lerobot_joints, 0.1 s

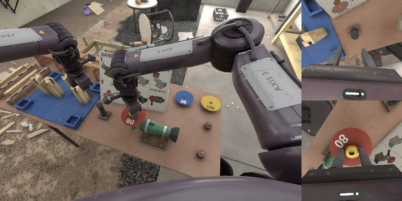R joints 98 6 -111 85 -70 10 59, 474 16 178, 0 0 -100, 94 33 0, 38. L joints 111 26 -130 74 -65 26 86, 591 218 227, 0 0 -100, -78 -62 0, 52. Torso joints 818. Base. Camera 131 -11 720, 59 -10 -80, -16 -99 0
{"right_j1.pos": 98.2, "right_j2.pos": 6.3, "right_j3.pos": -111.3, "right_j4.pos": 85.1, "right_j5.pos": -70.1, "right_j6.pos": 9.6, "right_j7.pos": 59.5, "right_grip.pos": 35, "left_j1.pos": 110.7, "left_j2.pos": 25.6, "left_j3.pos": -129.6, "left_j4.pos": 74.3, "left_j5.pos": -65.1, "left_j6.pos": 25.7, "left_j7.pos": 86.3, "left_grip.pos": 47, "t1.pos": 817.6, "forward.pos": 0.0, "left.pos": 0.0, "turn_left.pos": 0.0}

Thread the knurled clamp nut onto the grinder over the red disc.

{"right_j1.pos": 97.3, "right_j2.pos": 6.2, "right_j3.pos": -110.9, "right_j4.pos": 84.5, "right_j5.pos": -70.5, "right_j6.pos": 8.8, "right_j7.pos": 85.3, "right_grip.pos": 26, "left_j1.pos": 110.3, "left_j2.pos": 25.5, "left_j3.pos": -129.7, "left_j4.pos": 74.1, "left_j5.pos": -64.8, "left_j6.pos": 25.4, "left_j7.pos": 86.4, "left_grip.pos": 47, "t1.pos": 821.4, "forward.pos": 0.0, "left.pos": 0.2, "turn_left.pos": 0.0}
